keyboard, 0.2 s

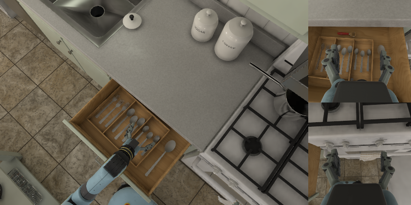R 371 937 -182, 47 71 53, 75 0 -66, 104. L -50 994 149, 41 68 61, 78 9 -62, 104. Camera 1889, 0 96 29, 100 0 0

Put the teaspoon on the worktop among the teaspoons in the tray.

esc
